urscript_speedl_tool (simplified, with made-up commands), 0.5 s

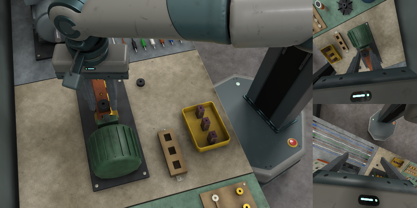R 59 364 834, 0 100 0, 52 0 -85, 128. L -107 570 358, 0 100 0, -100 0 -1, 35. Camera 763, 1 85 53, 100 -2 0

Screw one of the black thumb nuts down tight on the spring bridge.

right: speedl(in_tool([0.000, 0.000, 0.000, 0.00, 0.00, 0.00]), a=5)
right: rq_move(0)
left: speedl(in_tool([0.001, -0.001, -0.001, -0.01, 0.00, -1.27]), a=5)
left: rq_move(186)
